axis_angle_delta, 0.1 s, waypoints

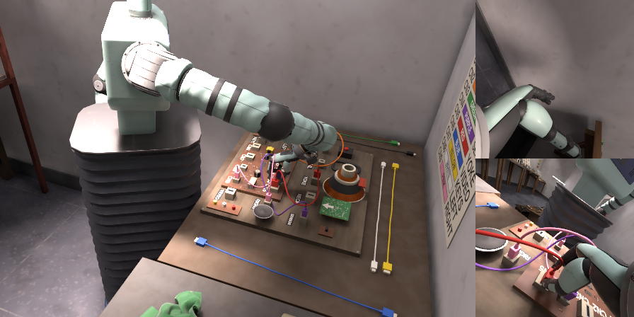R 385 -193 862, -16 -16 -97, -86 51 6, 8, tips 13 25 105, 13 52 106, 5 38 53. L 52 304 710, 94 1 35, -27 -61 74, 81, tips 13 10 103, 18 -89 104, 3 -90 105. Base. Camera 71 -1136 1613, 16 81 -56, 98 -17 4

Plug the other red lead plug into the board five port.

right position: 0.0 0.0 -0.7; rotation: -0.93 0.14 0.33 1.5; gripper: 0.0; thumb: 0.4 3.4 -1.6; index: 0.7 -3.3 -1.8; middle: 0.0 0.0 0.1
left position: 0.1 -0.1 0.0; rotation: 0.87 0.48 0.06 0.2; thumb: 0.0 0.0 0.0; index: 0.0 0.0 0.0; middle: 0.0 0.0 0.0
base: 0.0 0.0 -0.1
